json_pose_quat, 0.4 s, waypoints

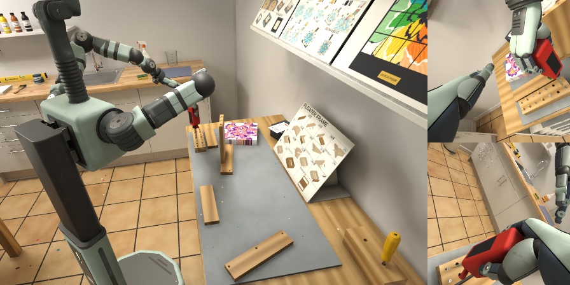R 555 -50 236, -1 1 -100, 25 97 1, 35, tips 12 13 104, 17 61 105, 4 61 105, -10 60 102. L 554 75 303, -1 0 -100, -90 44 1, 25, tips 47 -87 63, 23 -120 81, 4 -129 86, -15 -122 82. Base. Camera -331 -908 816, 65 54 -53, 61 -79 -7
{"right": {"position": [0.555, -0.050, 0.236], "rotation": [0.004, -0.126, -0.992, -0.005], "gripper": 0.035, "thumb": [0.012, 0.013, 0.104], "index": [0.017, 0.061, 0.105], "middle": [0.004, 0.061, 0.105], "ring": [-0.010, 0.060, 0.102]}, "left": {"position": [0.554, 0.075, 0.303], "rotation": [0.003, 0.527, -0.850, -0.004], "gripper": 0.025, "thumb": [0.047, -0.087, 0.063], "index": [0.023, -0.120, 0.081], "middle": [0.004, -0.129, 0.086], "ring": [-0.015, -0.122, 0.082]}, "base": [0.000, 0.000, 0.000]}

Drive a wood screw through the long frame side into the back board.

{"right": {"position": [0.556, -0.049, 0.223], "rotation": [0.013, -0.126, -0.992, 0.004], "gripper": 0.020, "thumb": [0.020, 0.066, 0.075], "index": [0.017, 0.029, 0.091], "middle": [0.004, 0.044, 0.099], "ring": [-0.009, 0.051, 0.100]}, "left": {"rotation": [0.004, 0.527, -0.850, -0.004]}}
